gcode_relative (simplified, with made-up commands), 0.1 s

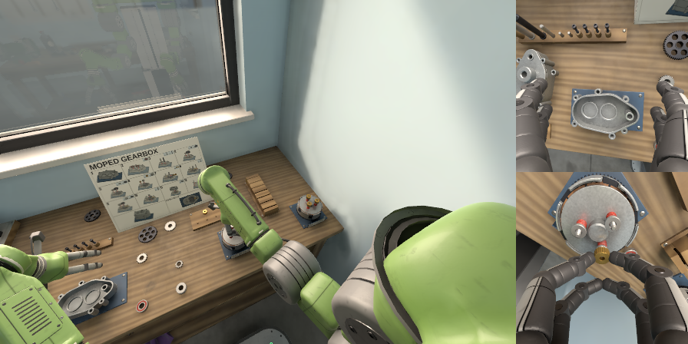R 450 -129 108, -21 -23 -95, 73 -68 1, 14, tips 18 -14 146, 18 16 146, -18 7 143, -18 -6 144. L 512 394 165, 40 14 -91, 3 -99 -15, 126, tips 18 74 147, 18 -74 147, -18 -74 147, -18 74 147. Base. Camera 107 -32 772, 64 -28 -72, -41 -91 0

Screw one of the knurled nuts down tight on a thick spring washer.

T1 G91 G1 X0.0 Y0.0 Z0.0 A0.0 B0.0 C0.0 S0.0
T1 M100 (index) 0.0 1.1 0.1
T1 M100 (middle) 0.0 1.7 0.7
T1 M100 (ring) 0.0 -1.6 0.7
